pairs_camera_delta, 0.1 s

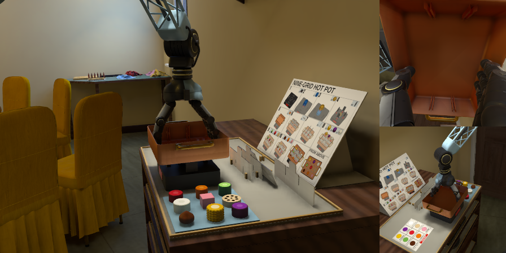R -18 31 1135, 2 97 22, 98 -7 21, 152, tips 0 -80 178, 30 95 175, 0 95 176, -30 95 175. Camera 424, -4 -97 -23

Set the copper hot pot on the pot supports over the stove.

position x=+0 y=-1 z=-1 rotation rx=+0.0 ry=+0.1 rz=-0.2 grip=+1 thumb thumb_x=+0 thumb_y=-32 thumb_z=-16 index index_x=+0 index_y=+21 index_z=-13 middle middle_x=+0 middle_y=+22 middle_z=-13 ring ring_x=+0 ring_y=+22 ring_z=-12
